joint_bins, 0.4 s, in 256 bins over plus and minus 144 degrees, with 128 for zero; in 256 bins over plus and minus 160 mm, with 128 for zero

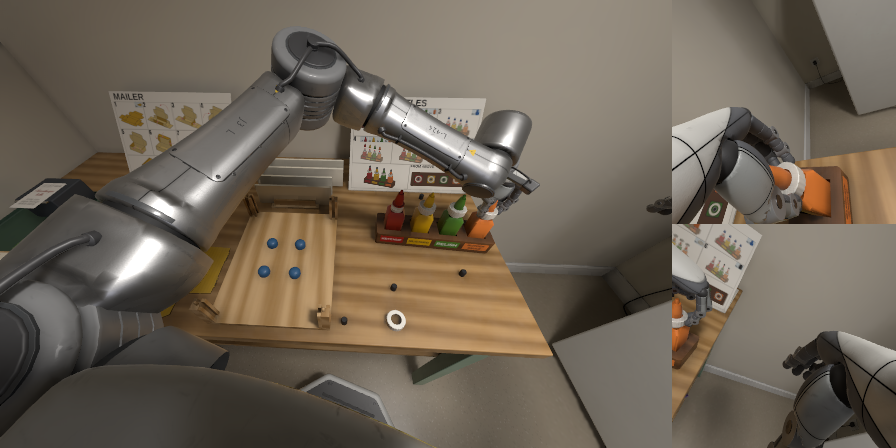R joints 54 105 -44 108 -87 59 -155, 538 -439 247, 0 0 -100, 100 0 0, 104, tips 9 -10 133, 25 112 135, 6 113 135, -11 113 131. L joints 103 20 -96 91 69 -44 60, 637 -212 129, 0 2 -100, -69 73 1, 33, tips 14 -25 134, 26 -73 135, 6 -75 135, -11 -44 63. Torso joints 697. Base. Camera 129 23 533, 62 22 -75, 33 -94 0

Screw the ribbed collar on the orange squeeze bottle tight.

128 128 128 128 128 128 128 255 128 128 128 128 128 128 128 128 128 128 128 128 122 126 141 117 155 123 72 45 128 128 128 128 128 128 128 128 128 128 127 127 128 128 128 128
